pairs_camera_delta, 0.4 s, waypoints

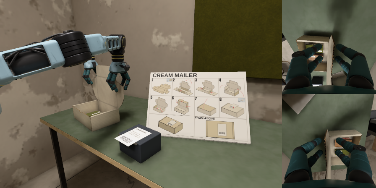R -112 -32 830, -1 95 33, -78 20 -59, 34, tips 19 -25 131, 19 25 131, -19 25 131, -19 -25 131. L -301 -79 1043, 10 97 20, 71 -21 67, 34, tips 19 25 131, 19 -25 131, -19 -25 131, -19 25 131. Base. Camera 374, -4 -97 -26

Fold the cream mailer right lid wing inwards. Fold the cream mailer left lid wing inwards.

R: position x=+0 y=+0 z=-1 rotation rx=+0.1 ry=+0.0 rz=+0.0 grip=-11 thumb thumb_x=+0 thumb_y=+6 thumb_z=+0 index index_x=+0 index_y=-6 index_z=+0 middle middle_x=+0 middle_y=-5 middle_z=+0 ring ring_x=+0 ring_y=+5 ring_z=+0 | L: position x=+0 y=+0 z=-1 rotation rx=+0.0 ry=+0.0 rz=-0.1 grip=-8 thumb thumb_x=+0 thumb_y=-4 thumb_z=+0 index index_x=+0 index_y=+5 index_z=+0 middle middle_x=+0 middle_y=+5 middle_z=+0 ring ring_x=+0 ring_y=-5 ring_z=+0 | base forward=+0 left=+0 turn_left=+0.0
